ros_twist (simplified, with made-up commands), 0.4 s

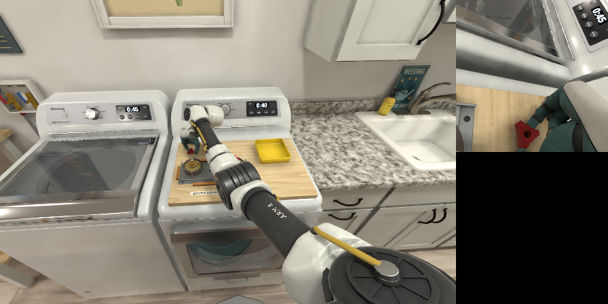R 698 -269 1001, 4 -2 -100, 86 50 2, 15, tips 15 26 124, 15 67 126, 7 45 63, -10 43 56, -22 42 51. Base. Head -33 40. Camera 66 -50 1544, 64 -41 -65, -54 -84 0

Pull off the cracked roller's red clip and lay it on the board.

twist: {linear: {x: 0.000, y: 0.000, z: 0.000}, angular: {x: 0.00, y: 0.00, z: 0.00}}
gripper: {position: 0.022}
thumb: {thumb_x: 0.000, thumb_y: -0.014, thumb_z: 0.000}
index: {index_x: 0.000, index_y: 0.014, index_z: 0.001}
middle: {middle_x: 0.000, middle_y: 0.000, middle_z: 0.003}
ring: {ring_x: 0.000, ring_y: 0.000, ring_z: 0.000}
little: {little_x: 0.000, little_y: 0.000, little_z: 0.000}
cmd_vel: {linear: {x: 0.000, y: 0.000}, angular: {z: 0.000}}
head: {pan: 0.00, tilt: 0.00}
